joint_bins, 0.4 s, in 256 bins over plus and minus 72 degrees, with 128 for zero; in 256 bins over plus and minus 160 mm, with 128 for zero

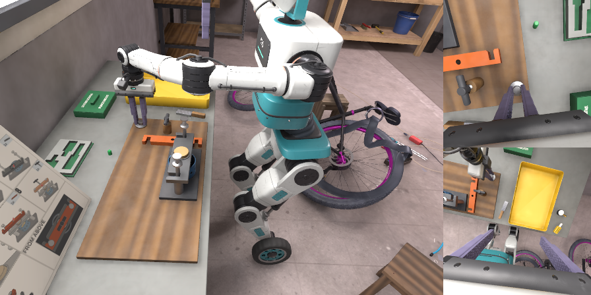R joints 140 38 -100 106 -46 100 -111, 336 -150 322, 0 0 -100, 0 -100 0, 128. L joints 92 5 -101 52 -82 83 -47, 577 41 33, 0 0 -100, 100 -7 0, 21. Torso joints 294. Base. Camera 364 910 656, -9 -75 -65, -100 6 7

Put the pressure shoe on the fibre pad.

128 128 128 128 128 128 128 255 136 141 130 145 131 133 132 19 129 128 128 128
